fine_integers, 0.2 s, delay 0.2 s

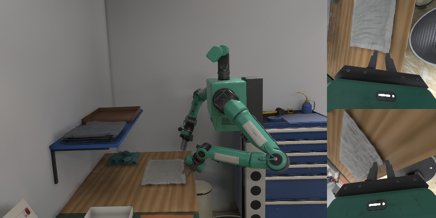R 322 -219 79, 31 40 -86, -50 -70 -51, 24. L 305 237 78, 49 -41 -77, -84 1 -54, 24. Base. Camera 307 1869 753, 7 -98 -18, -100 -6 -5
32155,-21945,7906,-24994,8119,-2450,2395,30537,23673,7783,-18806,21480,-10241,2419,0,0,0

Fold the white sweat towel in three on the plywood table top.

33448,-22159,6797,-25138,4732,-1315,2395,30553,23680,7776,-18808,21480,-10243,2419,-3,-10,-4
